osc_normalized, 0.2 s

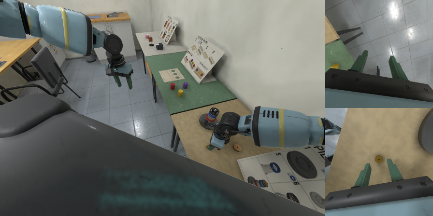R 407 -126 54, 0 1 -100, 99 -10 0, 42. L 449 389 260, 0 0 -100, -10 99 0, 55. Camera 96 29 629, 59 24 -77, 38 -92 0

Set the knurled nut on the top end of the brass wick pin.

[-0.001, -0.001, -0.019, 0.000, 0.000, 0.000, 0.23, 0.000, 0.000, 0.000, 0.000, 0.000, 0.000, 0.00]
